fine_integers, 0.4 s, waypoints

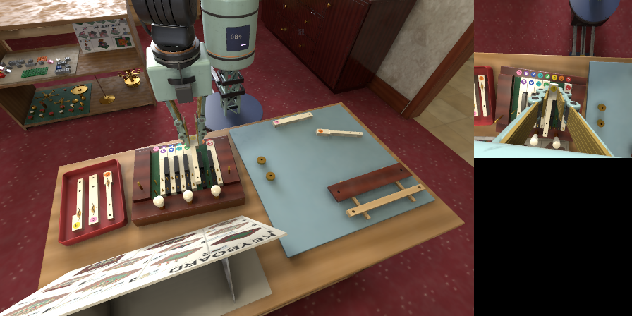R 797 -375 878, -5 0 -100, 10 99 0, 21. Camera 1247 -414 1332, -58 23 -78, 33 94 2
79672,-37461,87834,-1606,-30894,-28,2118

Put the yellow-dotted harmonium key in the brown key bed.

79569,-37447,87630,-1603,-30904,-46,1164
